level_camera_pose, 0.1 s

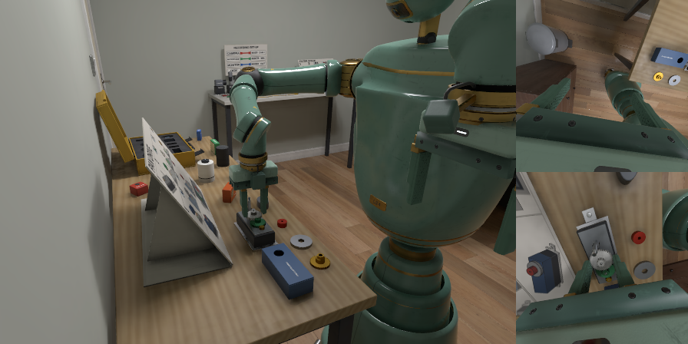R -16 405 727, 0 100 -1, 95 0 32, 38. L 235 202 343, 0 100 0, -38 0 93, 110. Base. Camera 476, -1 38 92, 100 1 0
R496601432500600499595500532038 L559550336500600500462500593110 B500500500

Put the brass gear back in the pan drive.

R496597432500600499594500533038
